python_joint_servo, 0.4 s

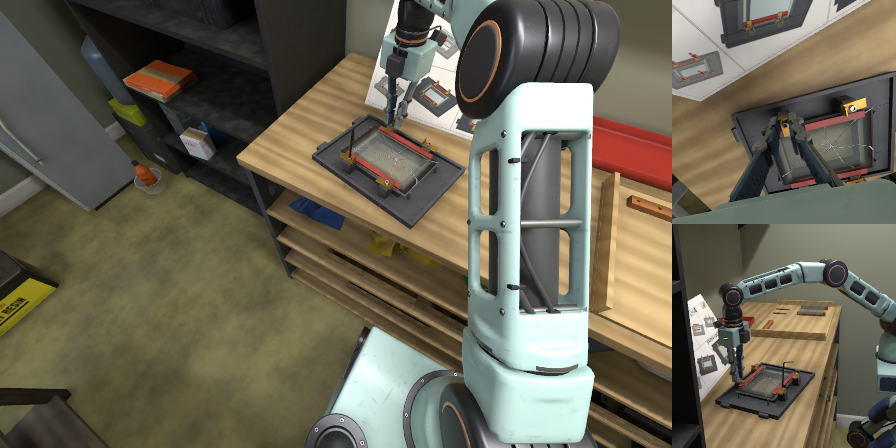R joints -31 48 4 54 -3 79 47, 569 342 945, 0 -1 -100, -22 -97 1, 15. Torso joints 271. Base. Head 30 58. Camera -21 170 1392, 46 27 -85, 51 -86 0
arm.servo_j([-0.540, 0.837, 0.064, 0.937, -0.056, 1.375, 0.819])
arm.gripper.move(0.015)
torso.move(0.271)
base.move(0.000, 0.000, 0.000)
head.move(0.530, 1.014)

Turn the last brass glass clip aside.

arm.servo_j([-0.539, 0.835, 0.065, 0.933, -0.055, 1.380, 0.818])
arm.gripper.move(0.000)
